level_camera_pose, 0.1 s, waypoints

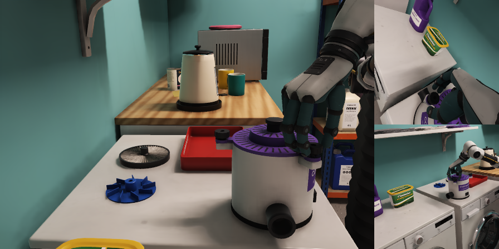R 199 182 495, 1 100 -1, -90 1 -43, 38, tips 15 20 125, 24 73 126, 6 73 125, -10 41 65, -22 40 58. Base. Camera 354, -1 28 96, 100 3 0
R550546374501600499410501457038t500500500i500500500m500500500r500500500l500500500 B500500500

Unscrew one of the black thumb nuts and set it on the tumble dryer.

R550546374500600500400500509027t500506500i499494500m500495500l501499502
